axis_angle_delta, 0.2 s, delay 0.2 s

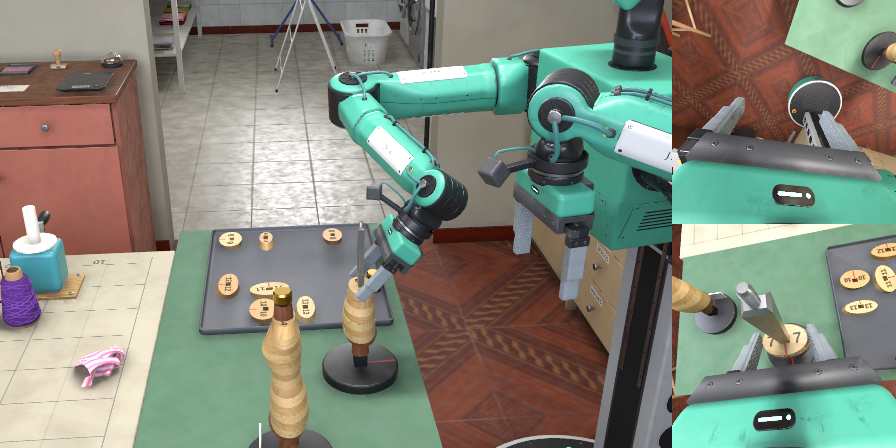R 556 37 1010, 64 -9 -77, -14 -99 0, 64. L 431 417 1227, 0 0 -100, 0 -100 0, 110. Base. Camera 906 1200 1714, -23 -87 -44, -97 26 -1

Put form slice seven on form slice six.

right position: 0.0 0.0 0.0; gripper: 7.5
left position: 0.0 0.0 0.0; rotation: 0.99 -0.13 -0.09 0.1
base: 0.0 0.0 0.0
